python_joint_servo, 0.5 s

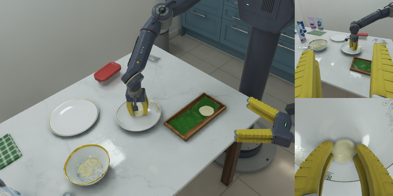R joints 78 9 -117 40 -98 76 -39, 745 -157 17, -3 -3 -100, 74 -67 0, 46. L joints 36 58 -32 84 -53 67 -92, 646 354 332, 39 -92 -7, -91 -40 13, 110. Camera 1169 663 986, -37 -62 -69, -80 59 -10
right.servo_j([1.357, 0.152, -2.039, 0.691, -1.702, 1.334, -0.682])
right.gripper.move(0.046)
left.servo_j([0.636, 1.015, -0.555, 1.459, -0.922, 1.169, -1.599])
left.gripper.move(0.110)

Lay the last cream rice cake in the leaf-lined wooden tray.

right.servo_j([1.336, 0.133, -2.014, 0.644, -1.690, 1.303, -0.698])
right.gripper.move(0.045)
left.servo_j([0.636, 1.014, -0.555, 1.458, -0.923, 1.169, -1.600])
